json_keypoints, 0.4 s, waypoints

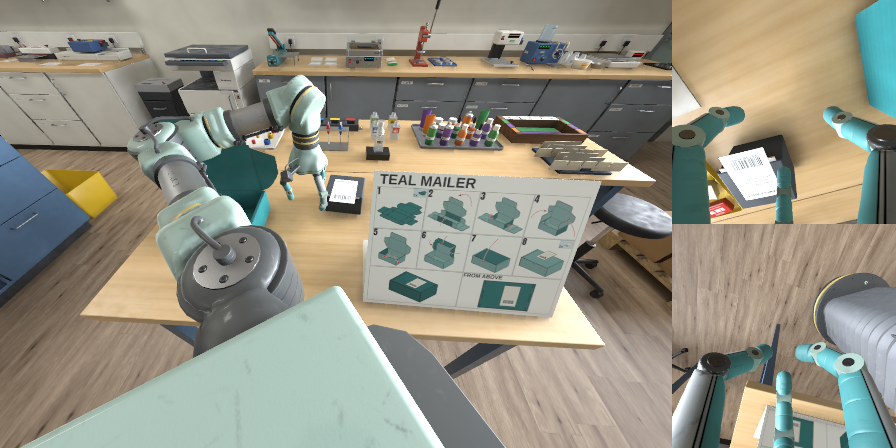R 452 -246 160, 2 -1 -100, -70 71 -2, 30, tips 0 -23 147, 20 12 147, -20 12 147. L 247 534 118, 0 1 -100, -90 43 1, 94, tips 0 55 146, 48 -28 147, -47 -27 147. Base. Head 60 46. Camera 64 72 510, 34 61 -72, 87 -50 0
{"right": {"points": [450.0, -245.3, 279.9, 469.6, -263.8, 160.3, 434.2, -228.2, 159.5], "thumb": [0.0, -23.3, 146.6], "index": [19.8, 11.8, 146.5], "middle": [-19.7, 11.6, 146.7]}, "left": {"points": [247.6, 532.9, 238.5, 195.7, 558.0, 118.9, 298.5, 509.4, 118.1], "thumb": [0.0, 55.1, 146.2], "index": [47.5, -27.6, 146.5], "middle": [-47.2, -27.3, 146.7]}, "base": [0.0, 0.0, 0.000], "head": [1.052, 0.799]}

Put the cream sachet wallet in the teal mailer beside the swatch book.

{"right": {"points": [449.9, -245.7, 279.7, 469.3, -264.0, 160.1, 434.1, -228.5, 159.4], "index": [19.7, 11.8, 146.6], "middle": [-19.6, 11.6, 146.8]}, "left": {"points": [412.5, 509.0, 236.9, 377.5, 554.9, 117.1, 447.3, 464.1, 116.7], "thumb": [0.0, 55.4, 146.2], "index": [47.8, -27.9, 146.5], "middle": [-48.1, -27.3, 146.7]}, "head": [1.051, 0.799]}
